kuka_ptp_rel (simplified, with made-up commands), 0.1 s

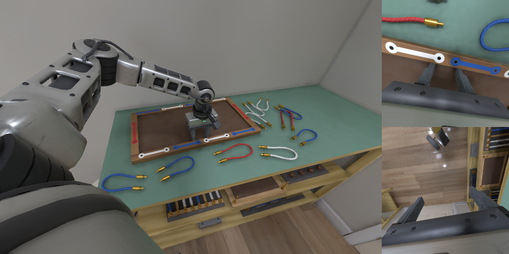R joints -3 135 6 132 -53 63 -109, 302 -288 1054, 0 0 -100, 56 83 0, 110. L joints 98 47 -118 93 -88 67 -82, 478 265 870, 2 3 -100, -80 60 0, 50. Torso joints 419. Base. Head 35 41. Camera 111 52 1299, 61 43 -66, 58 -81 0

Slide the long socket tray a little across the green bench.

R: PTP_REL {A1 0.39, A2 0.08, A3 0.39, A4 -0.37, A5 0.65, A6 0.75, A7 -0.28}
L: PTP_REL {A1 1.98, A2 -0.55, A3 -2.00, A4 1.24, A5 0.70, A6 -0.86, A7 1.44}
SET_torso({t1 -4.1})
